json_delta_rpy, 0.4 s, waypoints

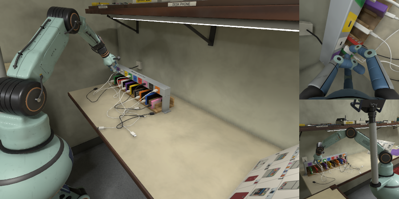R 566 444 144, 52 7 -85, -85 8 -52, 21, tips 0 29 103, 13 1 147, -14 2 147. Base. Camera 7 -655 536, 55 70 -46, 79 -62 1

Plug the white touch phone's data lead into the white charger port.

{"arm": {"position": {"x": 9.1, "y": 0.2, "z": -3.0}, "rotation": {"roll": -0.5, "pitch": 0.2, "yaw": 0.0}, "grip": 0.05, "thumb": {"thumb_x": 0.0, "thumb_y": 0.8, "thumb_z": -0.2}, "index": {"index_x": -16.1, "index_y": -0.2, "index_z": -7.2}, "middle": {"middle_x": 16.8, "middle_y": -2.1, "middle_z": -7.8}}, "base": {"forward": -0.1, "left": 0.1, "turn_left": 0.0}}
